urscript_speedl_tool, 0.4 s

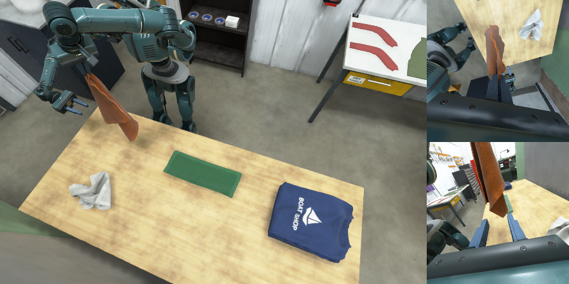R -680 841 641, 92 20 -33, -34 1 -94, 40. L -454 516 555, -27 95 14, -77 -12 -63, 3. Base. Camera 1936, -2 88 47, 100 3 0

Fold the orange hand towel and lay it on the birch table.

speedl(in_tool([0.000, 0.000, 0.000, 0.00, 0.00, 0.00]), a=5) # right
rq_move(161) # right
speedl(in_tool([0.000, 0.000, 0.000, 0.00, 0.00, 0.00]), a=5) # left
rq_move(254) # left
set_base([0.000, 0.000, 0.000])
